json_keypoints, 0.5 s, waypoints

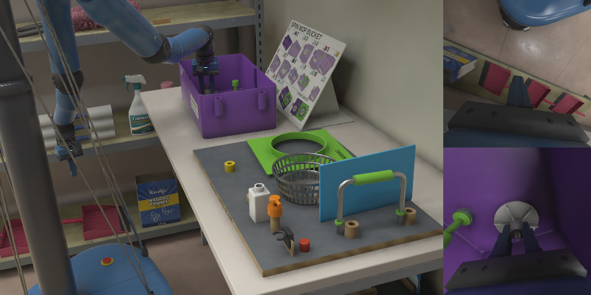R 572 175 848, 10 18 -98, -88 47 0, 26. L 72 431 533, 0 0 -100, -100 -3 0, 0. Base. Camera -234 -1513 1487, 41 81 -43, 88 -47 -6
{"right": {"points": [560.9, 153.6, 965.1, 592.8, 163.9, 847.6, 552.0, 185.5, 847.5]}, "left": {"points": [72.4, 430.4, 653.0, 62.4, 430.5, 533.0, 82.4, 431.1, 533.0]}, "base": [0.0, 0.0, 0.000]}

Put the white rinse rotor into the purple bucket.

{"right": {"points": [561.1, 152.7, 963.8, 598.9, 159.7, 846.3, 545.9, 187.9, 846.2]}, "left": {"points": [72.5, 430.5, 653.0, 62.4, 430.6, 533.0, 82.4, 431.2, 533.0]}, "base": [0.2, 0.1, 0.000]}
